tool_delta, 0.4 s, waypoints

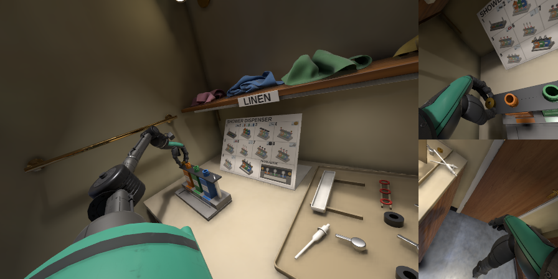R 371 346 -166, 0 100 0, 91 0 41, 96, tips 15 -12 123, 21 106 124, 4 106 125, -13 107 122, -28 104 102. L -222 291 747, 2 100 0, -53 1 -85, 22, tips 15 -27 125, 24 -64 125, 6 -64 125, -10 -41 57, -22 -41 51. Base. Head 67 9. Camera 440, -8 27 96, 96 27 0

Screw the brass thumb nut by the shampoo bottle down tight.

R499500500 L500501500499500419510t500505499i500493500m500492500r500500502l501500501 B500500500 E500500
